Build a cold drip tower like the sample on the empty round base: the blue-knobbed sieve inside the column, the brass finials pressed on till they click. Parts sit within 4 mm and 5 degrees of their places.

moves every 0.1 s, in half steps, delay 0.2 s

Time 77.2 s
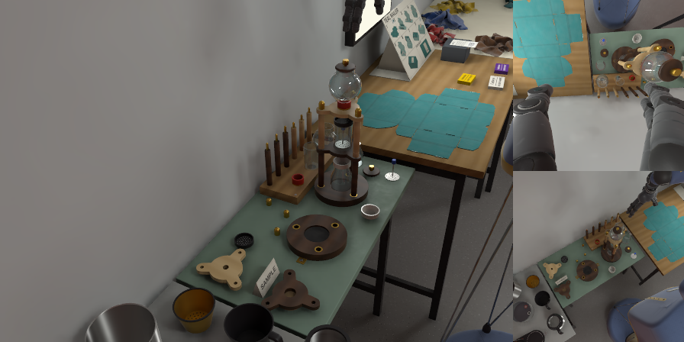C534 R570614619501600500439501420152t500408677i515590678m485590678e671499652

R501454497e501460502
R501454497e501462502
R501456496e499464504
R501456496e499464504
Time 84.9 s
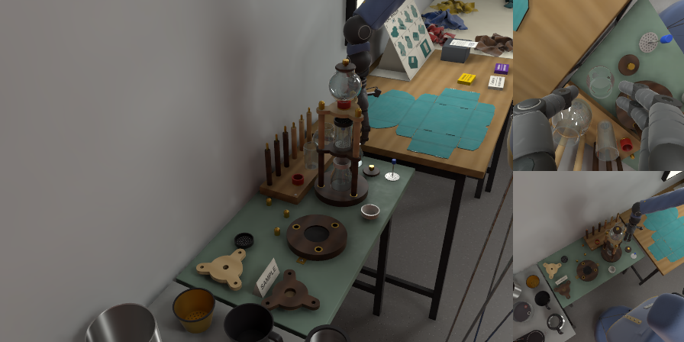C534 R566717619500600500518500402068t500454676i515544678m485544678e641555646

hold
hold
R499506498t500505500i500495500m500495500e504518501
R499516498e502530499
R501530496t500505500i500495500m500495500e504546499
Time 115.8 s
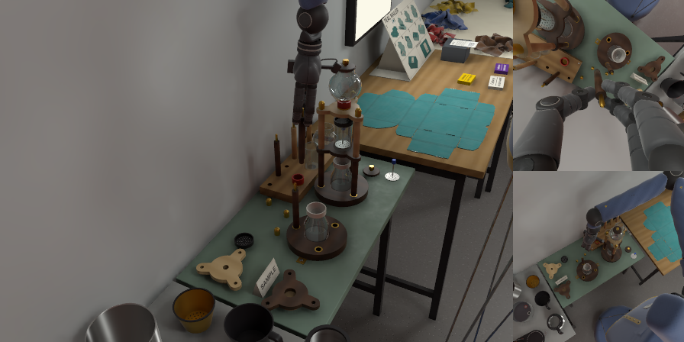C534 R518658536489599498495497400005t500485676i515514678m485511678e586542620

R515538401497502499500
R514546403
R515558412
R514568421500502500500e450554444
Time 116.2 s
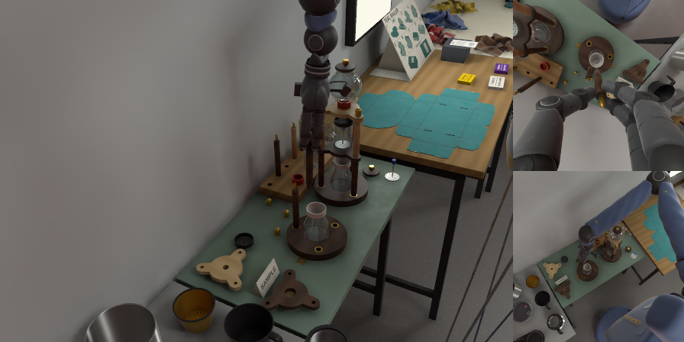C534 R521665514490599497493496400005t500485676i515514678m485511678e571550608

R512582434e458556449
R509590448e472570459
R505592466e489578474
R504586482e498572484
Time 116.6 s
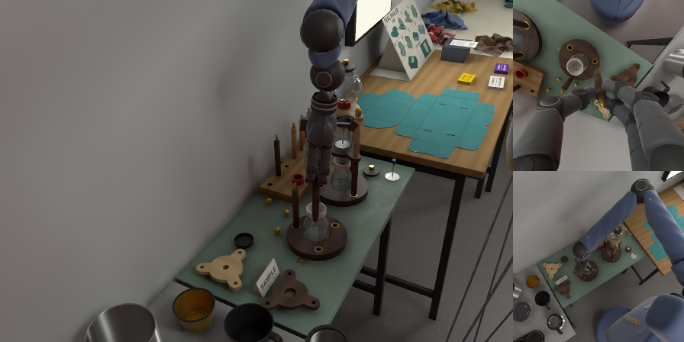C534 R523681498491600498492497400005t500485676i515514678m485511678e561562596

R504570492500502500500e502554493
R503544497e504532499
R501520497
R501504497
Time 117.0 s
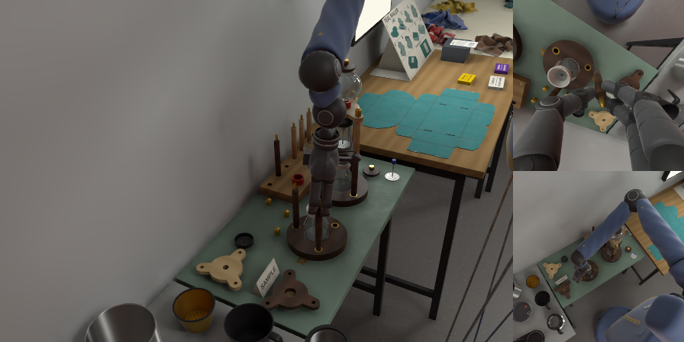C534 R524698495491600497491497400005t500485676i515514678m485511678e560574593

hold
hold
hold
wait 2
R501498497
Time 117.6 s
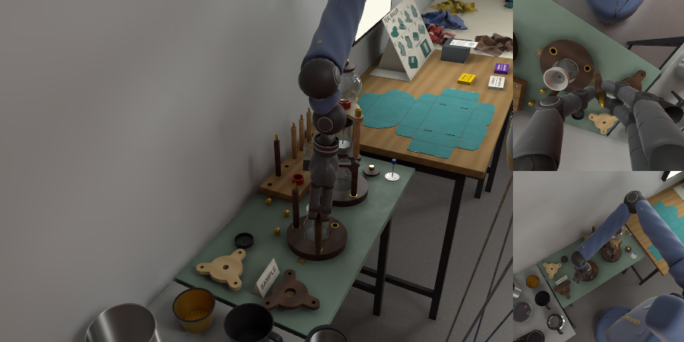C534 R524700495491600497491497400005t500485676i515514678m485511678e560574593

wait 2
R503500508
R504502518498500501500
R503502526496498499500
R503504533
R505504530497500499500
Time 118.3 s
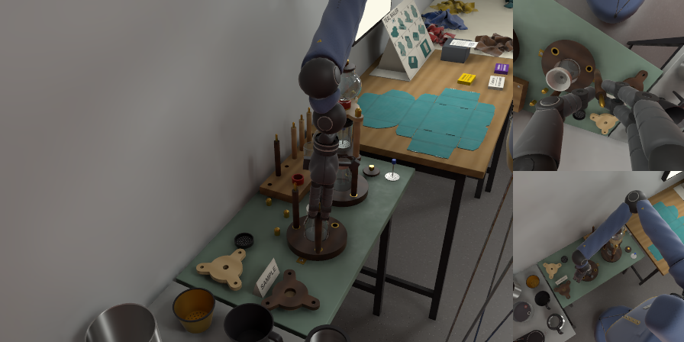C534 R524701499491599496492495400005t500485676i515514678m485511678e564575597

R503502520
R501504508
R500508500
R501514497i500491496m500496499
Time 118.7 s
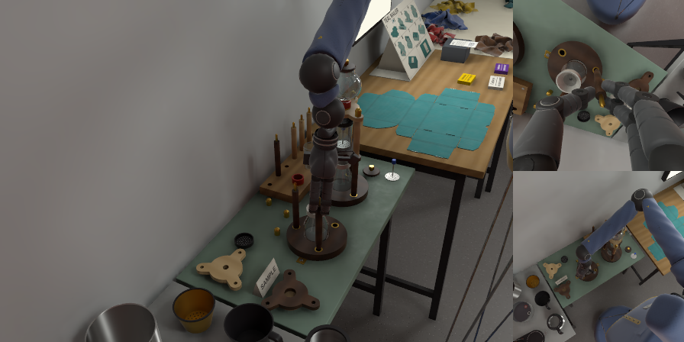C534 R525702504491599494492494401005t500485676i515514678m485511678e568575602

R501516497
R501522497
R501524497
R501514497
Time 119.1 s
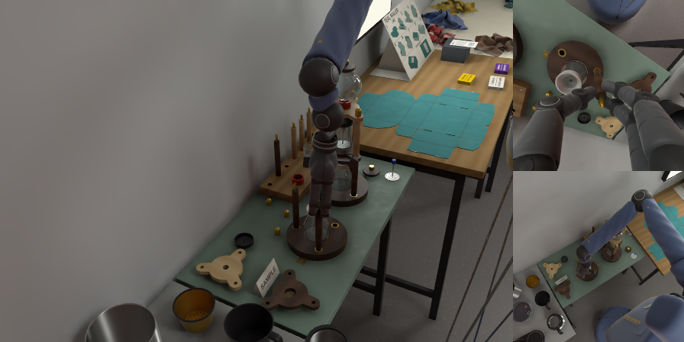C534 R525705504491599494492494401005t500485676i515514678m485511678e568578601

R501502497
hold
hold
Rt500506498i500494498m500497499
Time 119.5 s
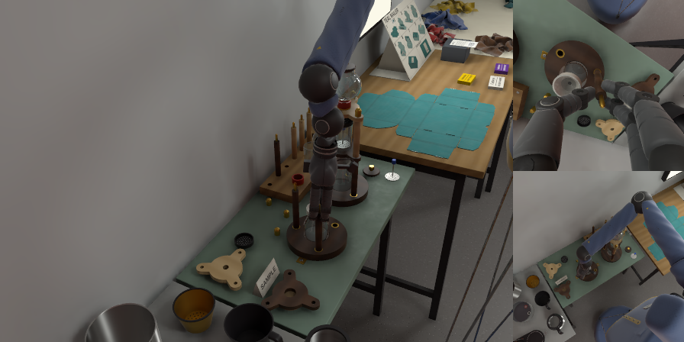C534 R525708504491599494492494401005t500485676i515514678m485510678e568580601

R499498498t500502499i500498499m500499499
Rt500499500i500501500m500501500
Rt500498500i500502500m500502500
R501496496t500497500i500503500m500504500
R501492496t500496500i500504500m500505500e501494504
R501480497t500487500i500513500m500517500e500482506
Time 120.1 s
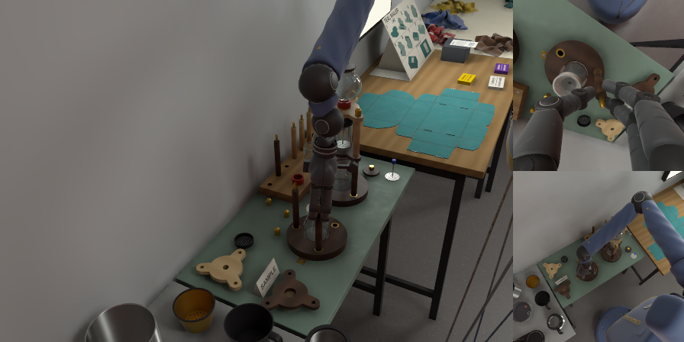C534 R525708504492599494492494401009t500483676i515516678m485512678e568580601

R501466497t500487500i500514500m500517500
R501452497i500510500
R501444497m500506500
R499442504500500500500
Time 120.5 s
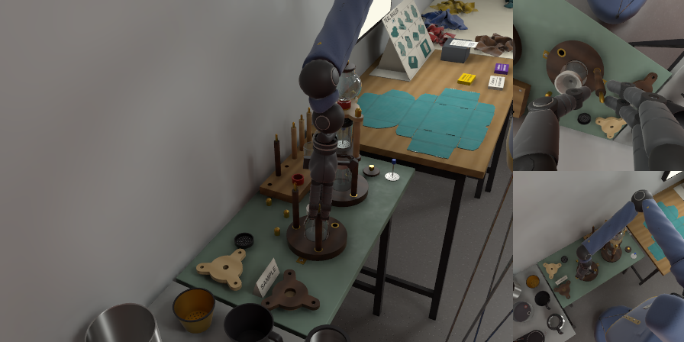C534 R525703504491599494492494401034t500471677i515528678m485527678e568575602

R495444515
R490450542e524456532
R480458569500502500500
R478466585
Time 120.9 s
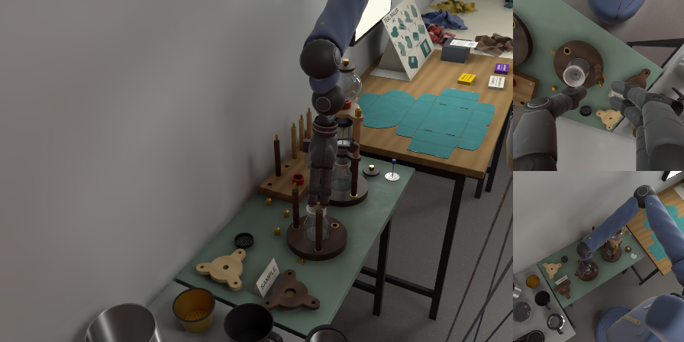C534 R524691507491599494492494401039t500468676i515530678m485530678e571566607

R476472592502502499500
R474478592502504499500
R472480593503504501500e546474539
R472484593
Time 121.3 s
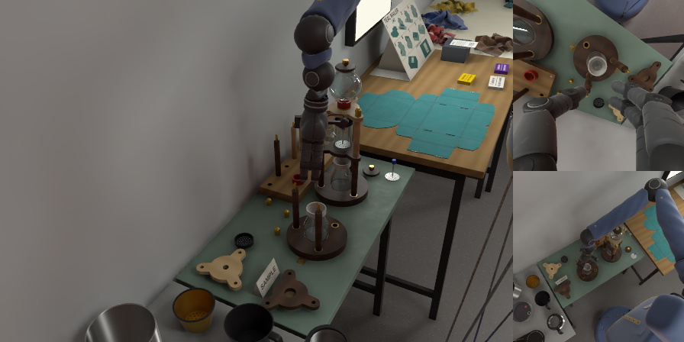C534 R519685526491599495490494401040t500468676i515530678m485530678e582560617

R473486595503504501500
R473488595
R474490597504504501500
R474494597e531488521
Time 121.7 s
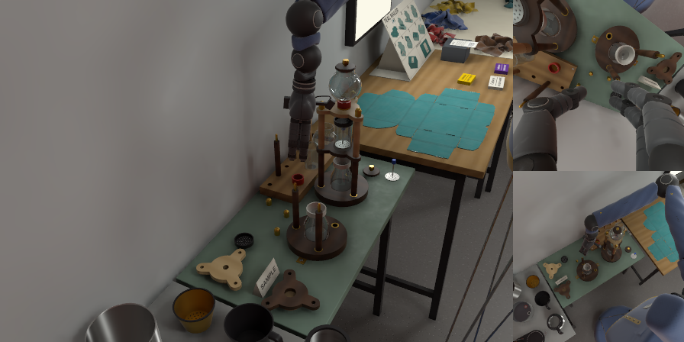C534 R513682547490599496488495401040t500468676i515530678m485530678e591556625

R474496592503504501500e526492520
R473496595e526492518
R473500595503502501500
R475506594503502501500
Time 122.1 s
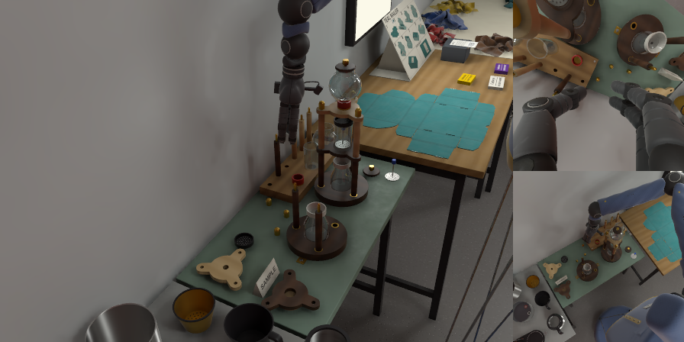C534 R507681569491600497485496401040t500468676i515530678m485530678e598553629

R477514589503502501500
R479522571503502501500
R484530550
R492534524503502501500
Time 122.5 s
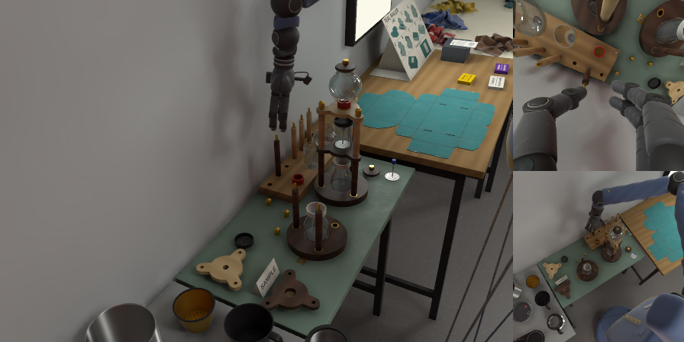C534 R501684590490600498484497401040t500468676i515530678m485530678e601555631

R499530504
R503516497
hold
R501498497
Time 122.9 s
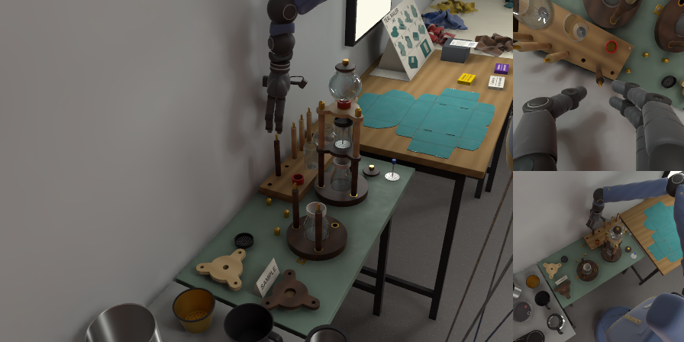C534 R500691595490600499483497401040t500468676i515530678m485530678e601558630

R501498496
hold
hold
R501496496
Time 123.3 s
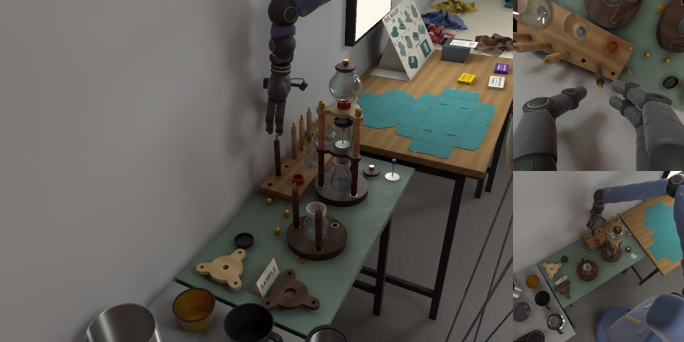C534 R500691595490599499483498401040t500468676i515530678m485530678e601559630

hold
R501496496
hold
hold
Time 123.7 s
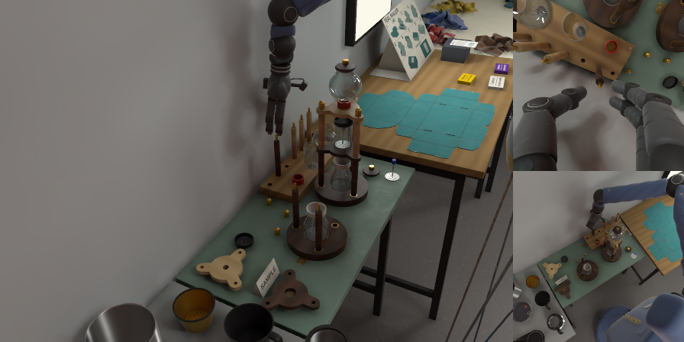C534 R500691595490599499483498401040t500468676i515530678m485530678e601559630

hold
R499514498t500502500i500497500m500498500e492508495
R499532498t500505500i500495500m500495500e494518494
R499546498i500495500e488530491
R501554497t500505500i500495500m500495500e493538492
R501548497t500505500i500495500m500495500e493536492
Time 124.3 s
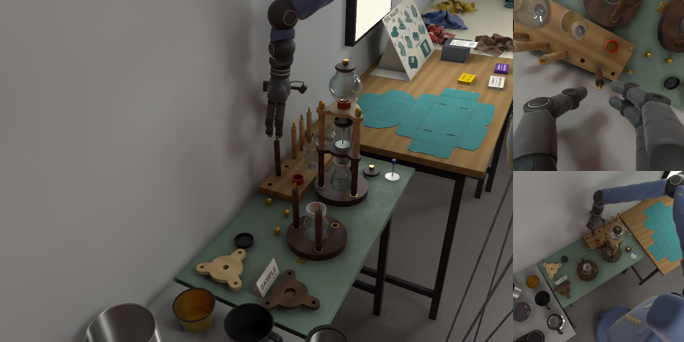C534 R499696595490599499483498401034t500471676i515527678m485528678e599561629

R501536497i500495500e495528493
R503520497t500504500i500495500m500495500e499518496
R501504497t500504500i500495500m500495500e499508498
Rt500504500i500495500e499506498
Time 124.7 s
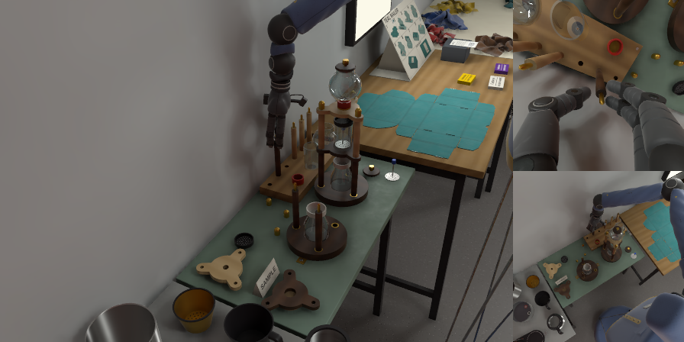C534 R499706595490600499483497401023t500477676i515522678m485523678e598567628

Rt500504500i500495500m500495500
Rt500504500i500495500m500495500
Rt500504500i500495500
Rt500504500i500494500m500495500
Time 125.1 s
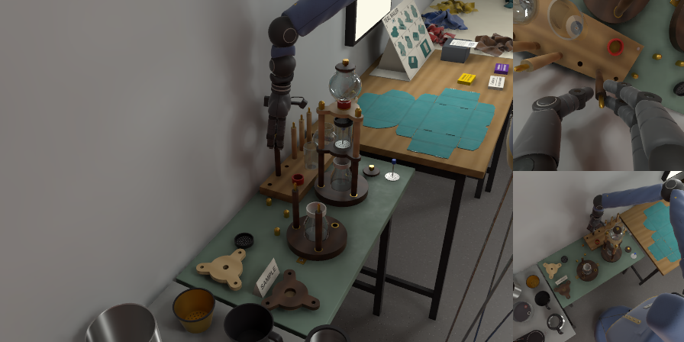C534 R499706595490599499483498401013t500481676i515516678m485517678e598567628

R501494497t500501500i500499500m500499500
R501482497t500503498i500497498m500497498
R501468497t500506497i500496497m500496498
R502456493t500507497i500495498m500495498
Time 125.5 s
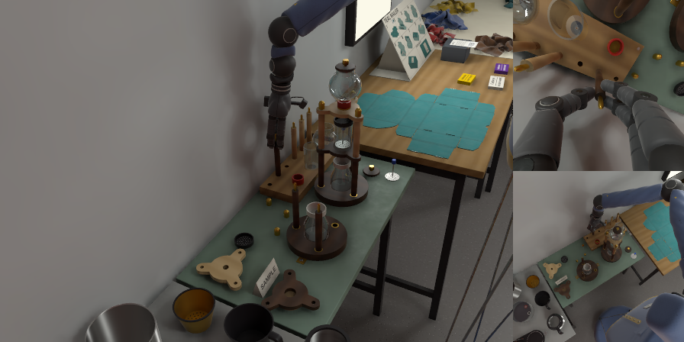C534 R499706595490599499483498401009t500483677i515513679m485515679e598566628

R503448484t500507497i500495498m500495498e501472504
R504440458500498500500
R507440431
R510444416499498498500t500506498
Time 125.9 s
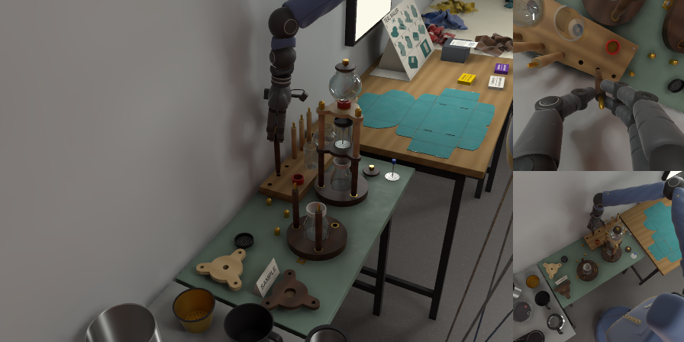C534 R500697593489599499483498401006t500484676i515512678m485514678e599560629

R515450407
R523456406499498498500e476480485
R532458405499498498500
R541460408499496498500
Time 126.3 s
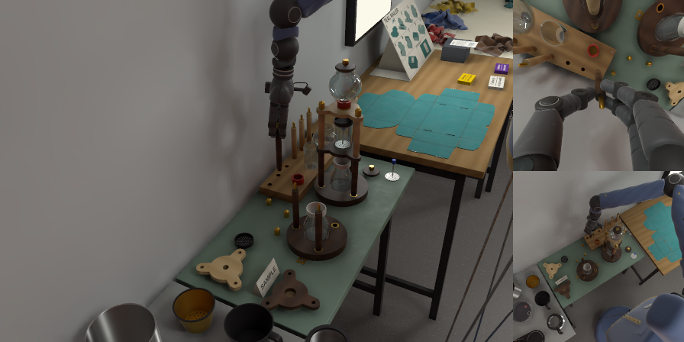C534 R502686575490599499484497401006t500484676i515512678m485514678e595555627

R549464412
R558466419499498498500e493488498
R567468427499498498500e497486499
R576470434499496496500
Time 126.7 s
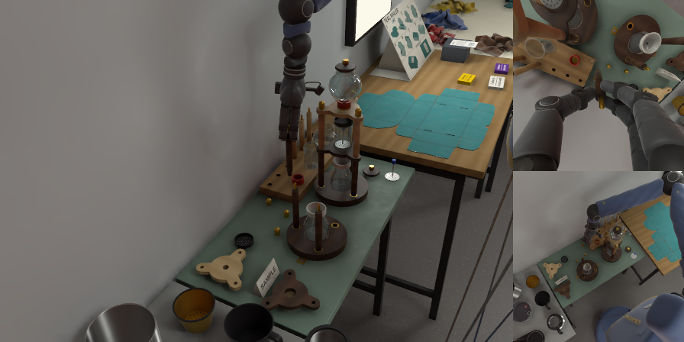C534 R512677556490600499486498401006t500484676i515512678m485514678e593552626

R583474442
R592482447
R592484456499498498500
R584492463499496498500
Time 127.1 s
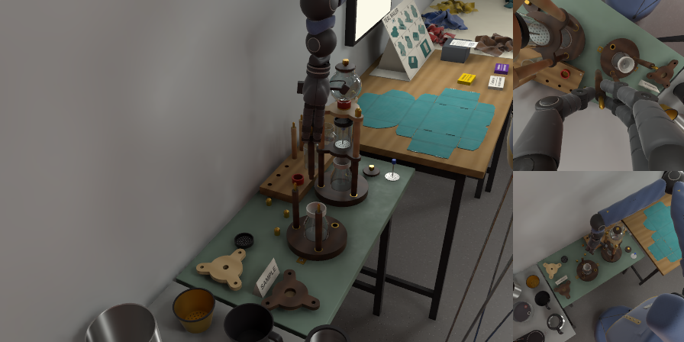C534 R528672542491600499488498401006t500484676i515512678m485514677e595550627

R571502472e511498507
R546520481499498496500e506508506
R520540491
R505566496
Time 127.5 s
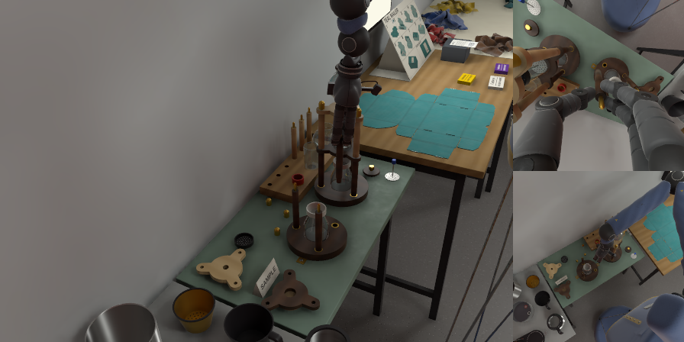C534 R545671536491600498490497401006t500484676i515512678m485514678e597551628

R501586497499498498500e499558496
R501590497
R499582498
R501562497
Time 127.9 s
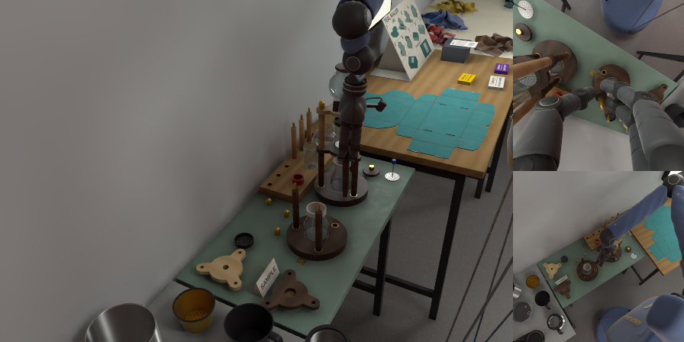C534 R547688535493600497491497400006t500484676i515512678m485514677e596563627

R503542497
R501518497
hold
hold
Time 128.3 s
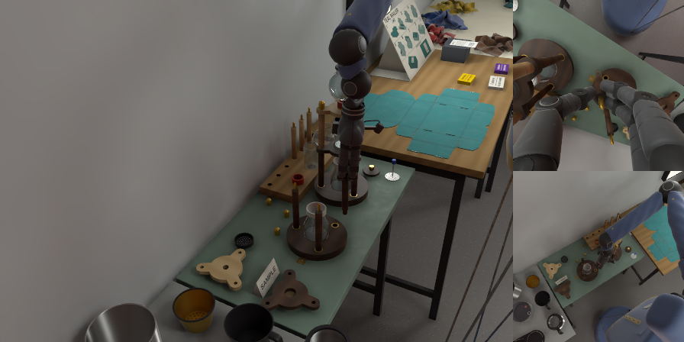C534 R547700535493600497491497400006t500484676i515512678m485514677e596571626

hold
R494498489
R484500480501500502500
R476502475
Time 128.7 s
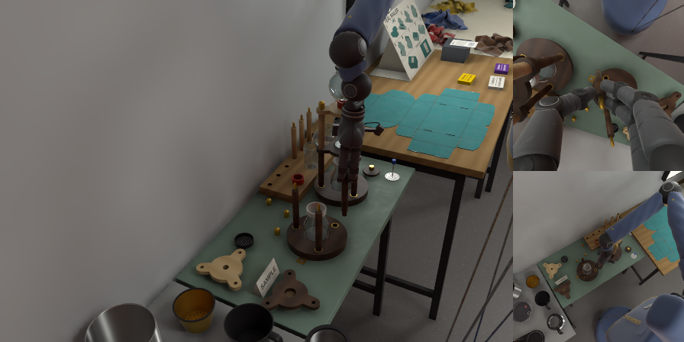C534 R546700535493600497491497400006t500484676i515512678m485514677e595571626

R473502472e471502479
R475502473
R482500479501498502500
R491504486
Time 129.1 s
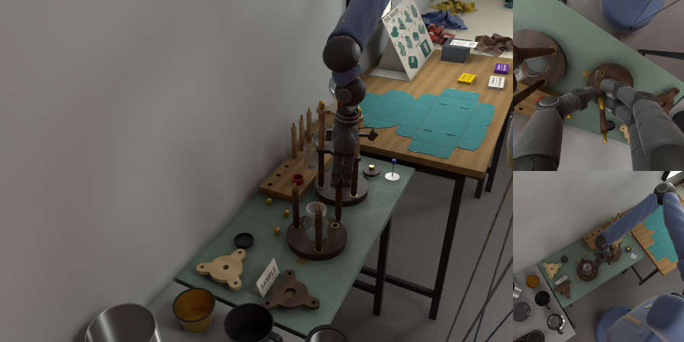C534 R540701529492600498492497400006t500484676i515512678m485514677e589572621

R499508496
R502512499
R501516497
R501520497
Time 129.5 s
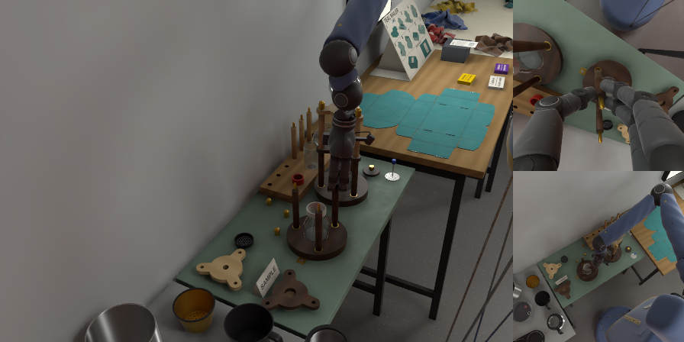C534 R539704528492600498492497400006t500484676i515512678m485514677e588574620

R501522497
R501514497
hold
R499498498
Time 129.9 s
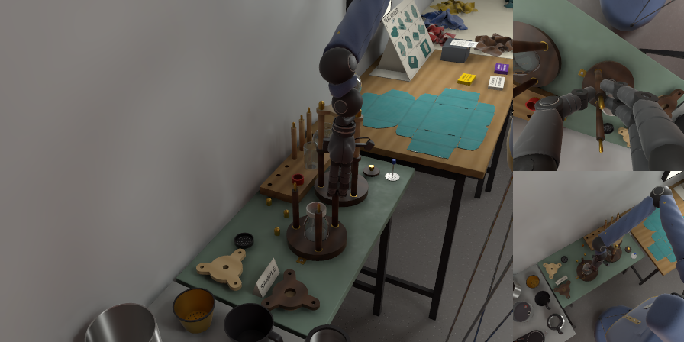C534 R539708528492600498492497400006t500484676i515512678m485514677e588577620

hold
hold
R501498496
hold
hold
R501500497
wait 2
R501498497t500505498i500497499
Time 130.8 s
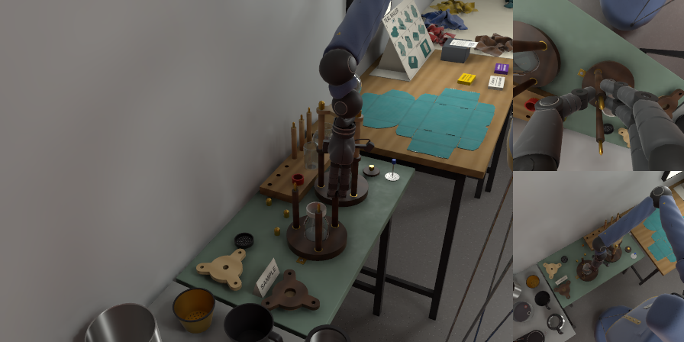C534 R539708528492600498492497400006t500484676i515512678m485514677e588577620

R501496497t500502500i500499500m500499500
Rt500499500i500501500m500501500
Rt500498500i500502500m500502500
R501496497t500497500i500503500m500503500
R501494497t500496500i500505500m500504500
R501488497t500487500i500516500m500514500
R501482497t500480500i500522500m500520500
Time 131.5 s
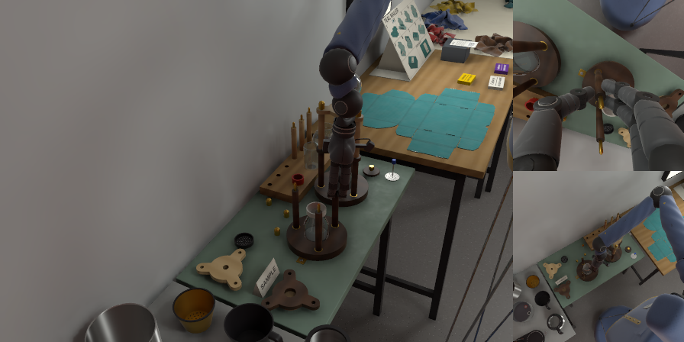C534 R539708528492600498492497400013t500481676i515515678m485517678e588577620

R501472497t500474500i500527500m500526500e499476504
R501464497t500473500i500528500m500527500e499474503
R501460496t500472500i500528500m500528500e502476506
R501460497t500472500i500528500m500528500e505476509
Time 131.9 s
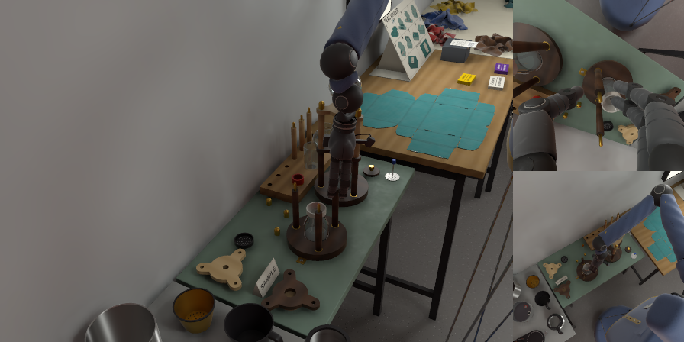C534 R539702528491600498492497400066t500454677i515543678m485543678e588573620

R501460497t500475500i500528500m500528500
R501460496t500481500i500521500m500521500
R502464487499504498500i500512499
R502472476499506498500
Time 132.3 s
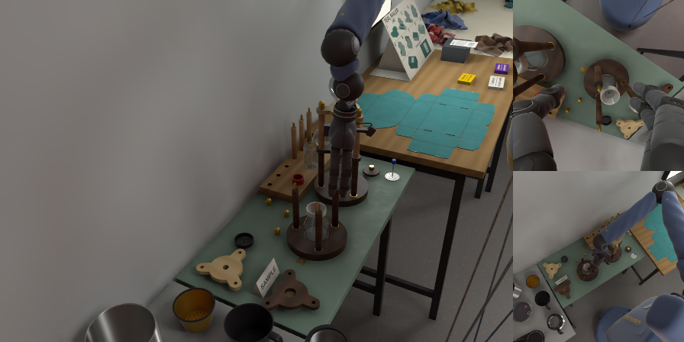C534 R539694528491600497492497400131t500423677i515576679m485577679e588567621

R503480461499508498500
R502486448501510497500t500499500
R500492436501512497500
R498496430499516498500e452510456
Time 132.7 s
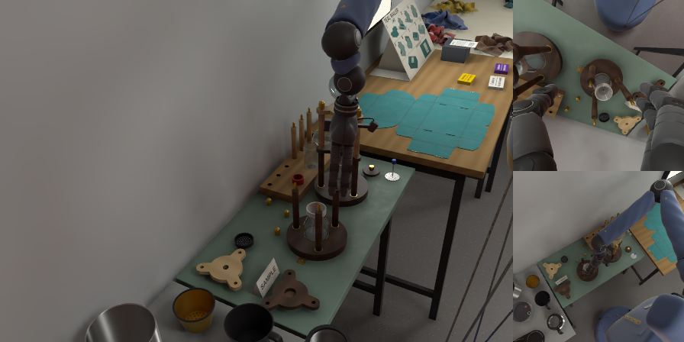C534 R540690521493600497486496401140t500418677i515581678m485581679e582566617

R498502430499518498500e451510452
R494504432499518498500
R490508431499518498500
R488510432499520498500e447498443
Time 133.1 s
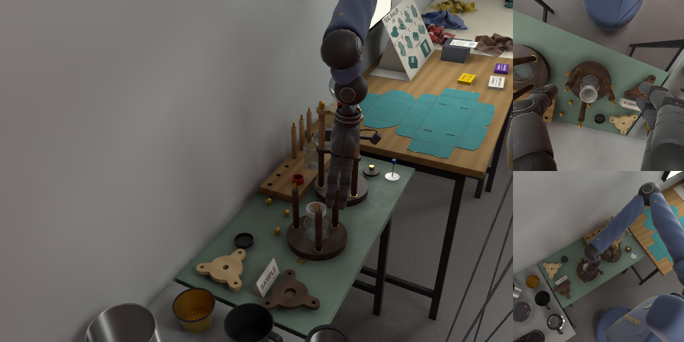C534 R539690506494600498473497404141t500417677i515581678m485581679e570568606

R485512435499522498500e445482437
R479512435499522498500e453496441
R476514441499522498500e464514447
R473516444499522498500
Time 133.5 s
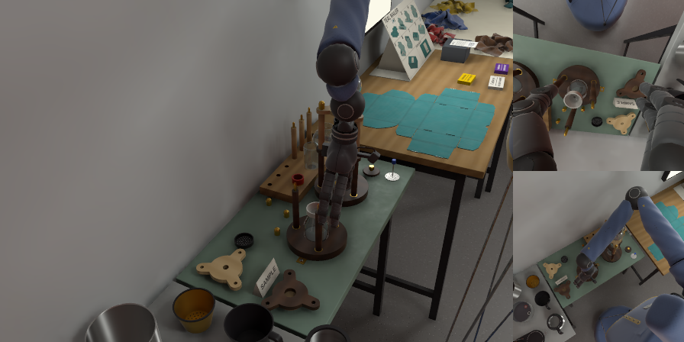C534 R535693492495600499458497409141t500417677i515581678m485581679e558568592

R468518448499522498500
R465522451499522498500
R462522454499522498500
R460524455500522500500
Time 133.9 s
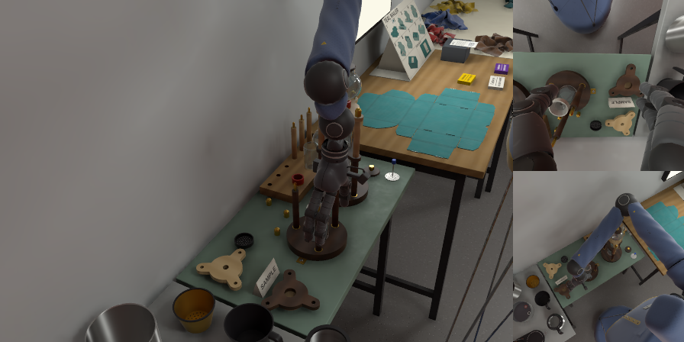C534 R528698481497600499443498418141t500417677i515581678m485581679e551573580

R457524458500522500500e482526456
R455526459500522500500e482524457
R455530463500522500500e484528457
R454532468500520500500e488530460
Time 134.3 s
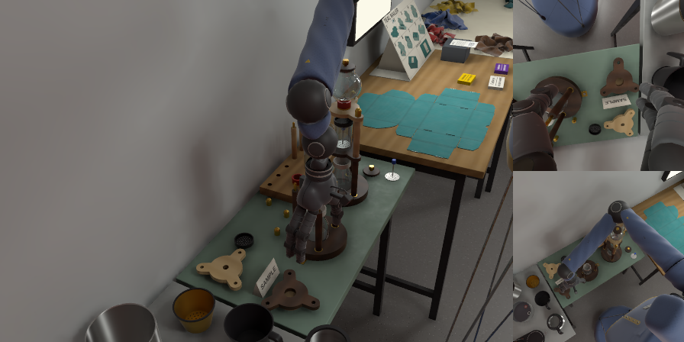C534 R518704472498600500430498429141t500417677i515581678m485581679e547579570

R453532470500520500500
R453538470500518500500
R456542473500516500500
R462546478500516500500
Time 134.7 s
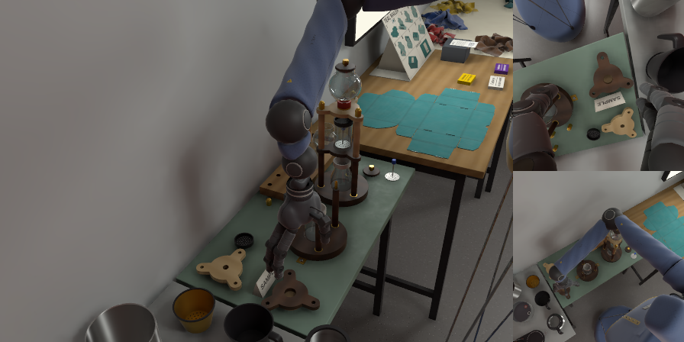C534 R507713465500600500419500441141t500417677i515581678m485581679e544586560

R468548482500514500500
R476550487501512502500
R486548492501508502500e502528476
R496540495501504502500
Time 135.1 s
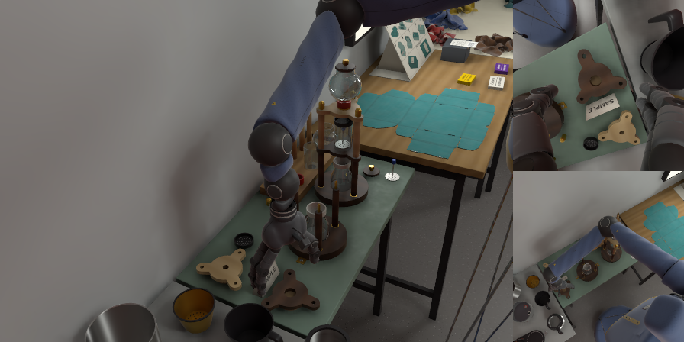C534 R501722462501600500414501449141t500417677i515581678m485581679e543594552

R499528498
R502518499
R502506499
hold
